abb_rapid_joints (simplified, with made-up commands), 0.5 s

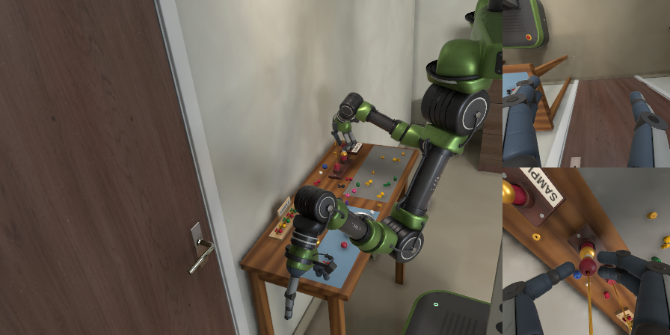R joints 1 15 100 -19 -79 -153, 602 -265 888, -1 0 -100, -86 51 1, 29, tips 0 -24 129, 12 22 131, -12 23 131. L joints 60 22 118 -14 -102 -165, 303 660 1036, 0 0 -100, 13 99 0, 126, tips 0 75 145, 12 -74 147, -12 -74 147. Torso joints 615. Base. Camera -116 1335 1880, 52 -68 -51, -83 -53 -15
T_ROB_R: MoveAbsJ [1.2,14.9,99.5,-18.5,-79.3,-152.8], v10, fine, tool0;
T_ROB_R: g_MoveTo 29.1;
T_ROB_R: Set_thumb [0.0,-23.8,129.5];
T_ROB_R: Set_index [11.5,22.3,130.8];
T_ROB_R: Set_middle [-11.5,22.6,131.1];
T_ROB_L: MoveAbsJ [60.2,21.9,117.9,-14.3,-101.6,-165.1], v10, fine, tool0;
T_ROB_L: g_MoveTo 126.1;
T_ROB_L: Set_thumb [0.0,75.2,145.4];
T_ROB_L: Set_index [11.5,-74.1,146.5];
T_ROB_L: Set_middle [-11.5,-74.1,146.5];
Set_torso [615.5];
Set_base [0.0,0.0,0.0];

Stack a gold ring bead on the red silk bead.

T_ROB_R: MoveAbsJ [1.2,16.0,102.5,-18.3,-82.7,-153.9], v30, fine, tool0;
T_ROB_R: g_MoveTo 33.3;
T_ROB_R: Set_thumb [0.0,-25.3,129.4];
T_ROB_R: Set_index [11.5,24.6,130.8];
T_ROB_R: Set_middle [-11.5,24.9,131.0];
Set_base [-0.2,0.1,0.0];
